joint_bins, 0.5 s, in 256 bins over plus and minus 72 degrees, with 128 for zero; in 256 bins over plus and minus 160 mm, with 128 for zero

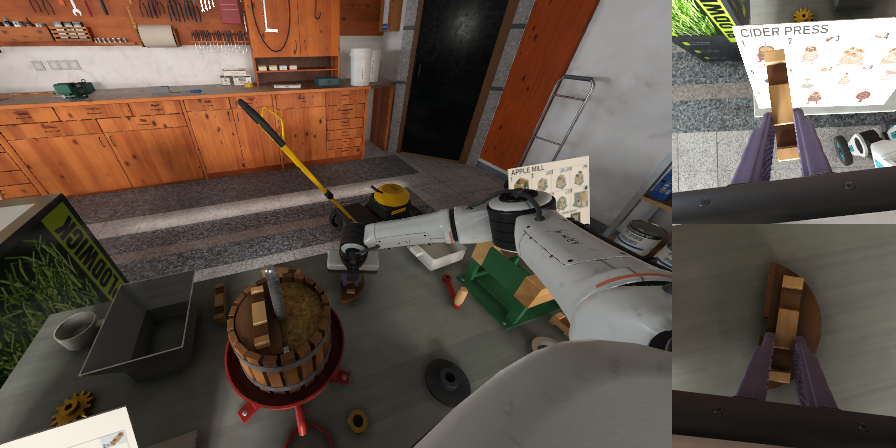R joints 71 51 -99 85 -123 61 83, 546 -369 45, 27 -20 -94, -58 -82 0, 23. L joints 74 118 -48 123 -68 88 2, 297 468 400, 35 -6 -93, -17 -98 0, 23. Torso joints 395. Base. Head -34 37. Camera 143 -48 648, 67 -44 -60, -55 -83 0

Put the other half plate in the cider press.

146 146 129 165 134 147 130 0 128 128 129 128 128 129 128 1 127 128 128 128 128 128
